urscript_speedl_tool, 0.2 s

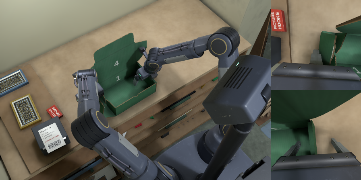R 40 1223 880, -18 96 22, 82 2 57, 108. L -200 1175 692, -4 100 4, 81 1 59, 0. Base. Camera 1239, -1 83 55, 100 1 0

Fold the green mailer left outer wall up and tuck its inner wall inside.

speedl(in_tool([-0.001, 0.001, -0.001, 0.00, 0.00, 0.00]), a=5) # right
rq_move(0) # right
speedl(in_tool([0.003, 0.115, -0.083, -0.02, 0.61, 0.03]), a=5) # left
rq_move(254) # left
set_base([0.000, 0.000, 0.00])
